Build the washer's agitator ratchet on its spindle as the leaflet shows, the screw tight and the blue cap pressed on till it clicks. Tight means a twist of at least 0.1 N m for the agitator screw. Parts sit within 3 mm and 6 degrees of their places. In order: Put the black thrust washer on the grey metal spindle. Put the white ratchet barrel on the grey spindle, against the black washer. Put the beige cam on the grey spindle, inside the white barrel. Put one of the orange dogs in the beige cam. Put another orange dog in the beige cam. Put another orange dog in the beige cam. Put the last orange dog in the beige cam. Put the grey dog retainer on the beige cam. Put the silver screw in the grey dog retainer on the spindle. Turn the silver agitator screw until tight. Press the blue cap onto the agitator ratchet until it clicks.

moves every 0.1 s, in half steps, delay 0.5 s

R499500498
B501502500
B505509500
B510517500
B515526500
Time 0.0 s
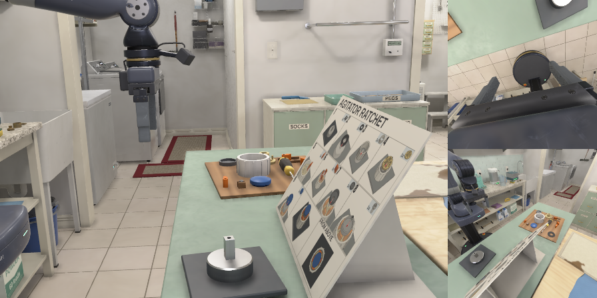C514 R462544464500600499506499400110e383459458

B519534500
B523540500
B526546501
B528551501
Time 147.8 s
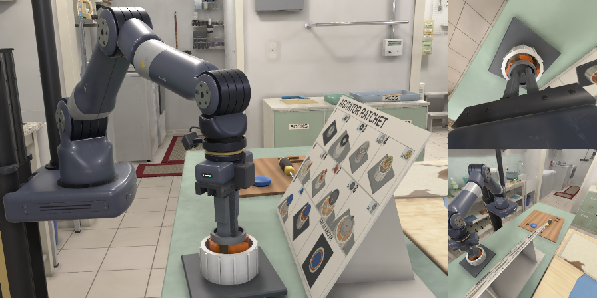C514 R499578423500600500539500592017e450495487

R499498502499392498500
R499498502499392498500
R498498501498392501500
R499498502498390501500
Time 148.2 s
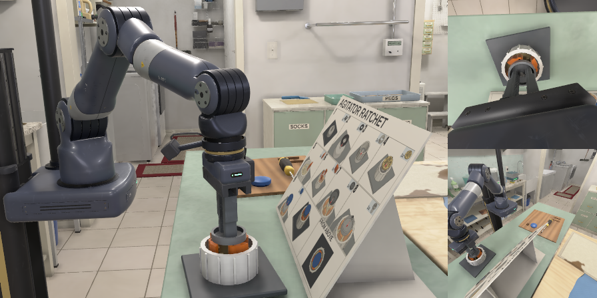C514 R499578423500600500460500591017e450495487

R501498502500392500500
R498498501500392500500
R498498501498392501500
R499498502498394499500
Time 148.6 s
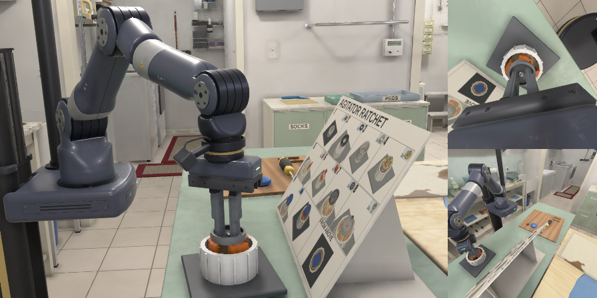C514 R499578422501600500405500532017e450495487

R501498502499392498500
R498498501500392500500
R498500501498392501500
R499498502498392501500
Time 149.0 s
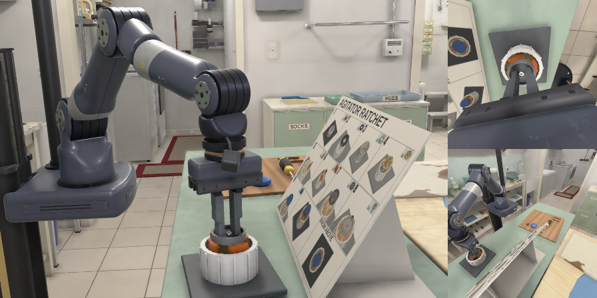C514 R499578422500600500412500452017e450496487

R499498502498392501500
R501498502498390499500
R501498502499392498500
R498498501500392500500
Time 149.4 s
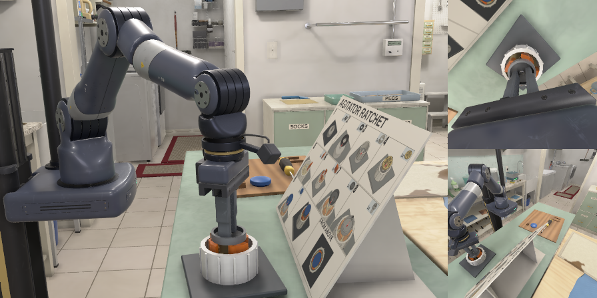C514 R499578422500600501476501403017e450495487

R498500501498390501500
R499498502498394499500
R499498502498390499500
R498498501498392501500
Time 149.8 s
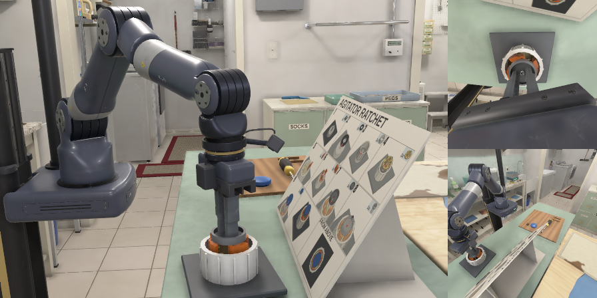C514 R499578423500600500555500416017e450495487

R498498501500402500500
R499498502500444500500
R499498502500482500500
hold
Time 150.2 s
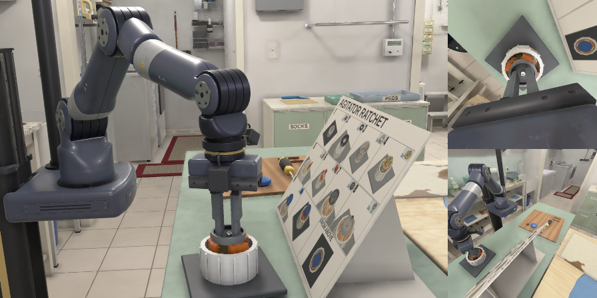C514 R499578423500600500599500484017e450495487

R500500500500500500484
hold
R498498501
hold
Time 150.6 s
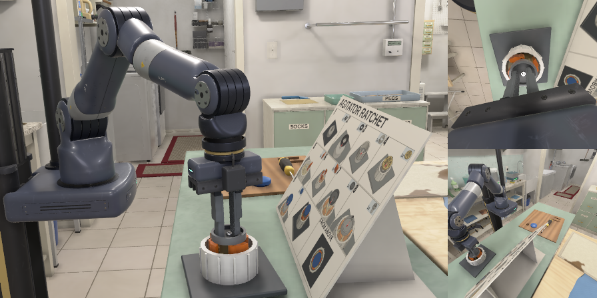C514 R499578423500600500592500539017e450495487

R496498501500512500500
R496498501500552500500
R496498501500590500500
R496498501500606500500
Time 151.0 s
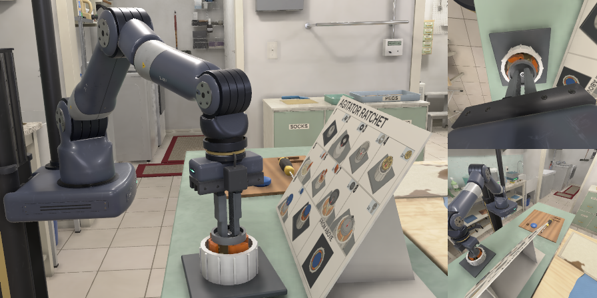C514 R500578423500600501592500540010e450496487

R496498501501608502500
R496498501502610501500
R494498502502610499500
R494498502501612502500
